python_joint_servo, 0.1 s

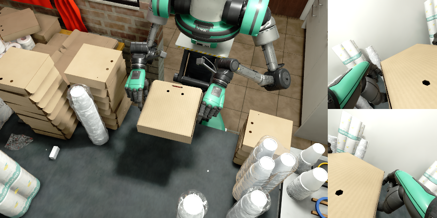R joints 26 9 -10 122 17 -82 17, 535 -112 350, 36 28 -89, 92 9 39, 33, tips 15 14 125, 15 80 126, 6 43 74, -10 40 66, -21 38 59. L joints 35 36 -30 128 17 -80 54, 514 114 349, 40 -22 -89, -92 -8 -39, 33, tips 15 -14 124, 15 -80 126, 6 -43 74, -10 -40 66, -21 -39 60. Torso joints 344. Base. Camera 1053 185 1192, -51 -21 -83, -35 94 -2
right.servo_j([0.458, 0.164, -0.171, 2.134, 0.301, -1.424, 0.301])
right.gripper.move(0.033)
right.move_thumb(0.015, 0.014, 0.125)
right.move_index(0.015, 0.080, 0.126)
right.move_middle(0.006, 0.043, 0.074)
right.move_ring(-0.010, 0.040, 0.066)
right.move_little(-0.021, 0.038, 0.059)
left.servo_j([0.617, 0.631, -0.532, 2.242, 0.302, -1.402, 0.948])
left.gripper.move(0.033)
left.move_thumb(0.015, -0.014, 0.124)
left.move_index(0.015, -0.080, 0.126)
left.move_middle(0.006, -0.043, 0.074)
left.move_ring(-0.010, -0.040, 0.066)
left.move_little(-0.021, -0.039, 0.060)
torso.move(0.344)
base.move(0.000, 0.000, 0.000)

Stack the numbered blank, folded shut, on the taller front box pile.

right.servo_j([0.458, 0.179, -0.184, 2.115, 0.308, -1.410, 0.318])
right.gripper.move(0.032)
right.move_thumb(0.018, 0.014, 0.125)
right.move_middle(0.006, 0.044, 0.074)
right.move_ring(-0.010, 0.040, 0.065)
left.servo_j([0.580, 0.581, -0.501, 2.224, 0.278, -1.406, 0.902])
left.gripper.move(0.032)
left.move_thumb(0.017, -0.014, 0.125)
left.move_index(0.016, -0.080, 0.126)
left.move_middle(0.005, -0.043, 0.074)
left.move_ring(-0.010, -0.040, 0.067)
torso.move(0.369)
